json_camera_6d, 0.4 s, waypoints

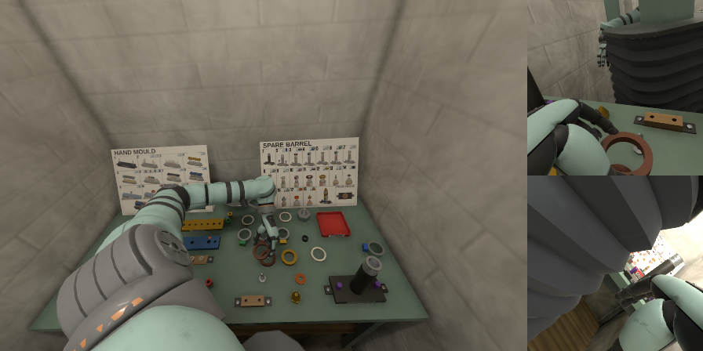R 245 555 292, 2 50 87, -21 -85 49, 81, tips 13 -10 103, 18 89 104, 3 90 105. L -5 244 596, -37 90 20, -68 -42 60, 34, tips 12 -7 105, 13 -70 105, 6 -37 53. Base. Head 45 36. Camera 639, -5 -78 -63
{"right": {"position": [0.245, 0.555, 0.292], "rotation": [-0.977, 0.196, -0.086, -0.213, -0.846, 0.490], "gripper": 0.081, "thumb": [0.013, -0.010, 0.103], "index": [0.018, 0.089, 0.104], "middle": [0.003, 0.090, 0.105]}, "left": {"position": [-0.005, 0.244, 0.596], "rotation": [-0.629, -0.085, -0.773, -0.682, -0.417, 0.601], "gripper": 0.034, "thumb": [0.012, -0.007, 0.105], "index": [0.013, -0.070, 0.105], "middle": [0.006, -0.037, 0.053]}, "base": [0.000, 0.000, 0.000], "head": [0.784, 0.628]}

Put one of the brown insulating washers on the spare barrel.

{"right": {"position": [0.245, 0.555, 0.292], "rotation": [-0.977, 0.195, -0.086, -0.212, -0.846, 0.489], "gripper": 0.081, "thumb": [0.013, -0.010, 0.103], "index": [0.018, 0.089, 0.104], "middle": [0.003, 0.090, 0.105]}, "left": {"position": [0.031, 0.214, 0.554], "rotation": [-0.334, -0.015, -0.943, -0.926, -0.184, 0.331], "gripper": 0.019, "thumb": [0.015, -0.027, 0.103], "index": [0.014, -0.052, 0.103], "middle": [0.006, -0.037, 0.052]}, "base": [0.000, 0.000, 0.000], "head": [0.782, 0.628]}
